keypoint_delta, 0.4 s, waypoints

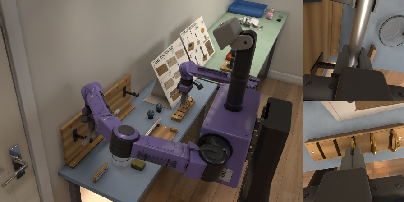R 226 1008 1517, 0 100 0, 46 0 89, 5. L -213 923 1122, 0 100 0, 89 0 -46, 21. Base. Camera 1073, 2 55 83, 100 -4 0

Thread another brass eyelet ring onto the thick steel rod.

R469449441466498524462497515 L500501499482500510519500491 B500500500
